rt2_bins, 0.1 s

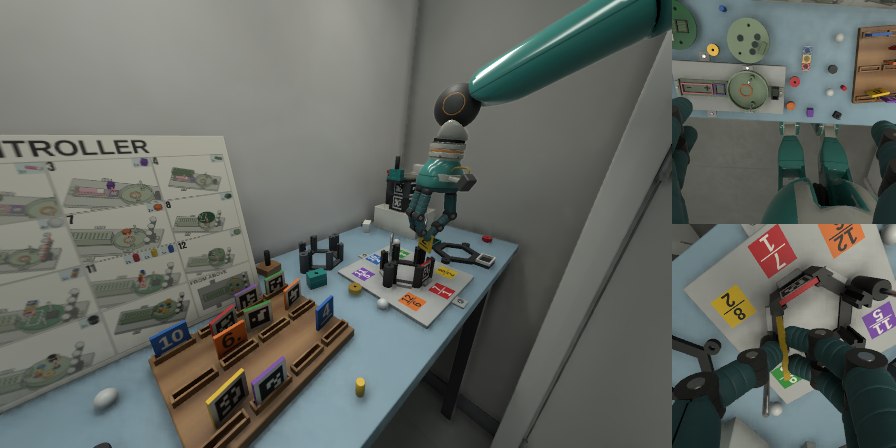R 369 -494 104, 4 6 -100, 51 86 7, 0, tips 0 -8 144, 12 7 146, -12 8 146. L 415 143 322, 0 0 -100, 0 -100 0, 126, tips 0 75 145, 12 -74 147, -12 -74 147. Base. Head -42 21. Camera 177 -62 288, 69 -63 -36, -67 -74 0

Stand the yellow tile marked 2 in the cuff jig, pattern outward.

0 127 128 127 128 128 126 255 128 128 128 128 128 128 128 128 128 128 128 128 128 128 128 0 128 128 128 128 128 128 128 128 128 128 128 128 128 128
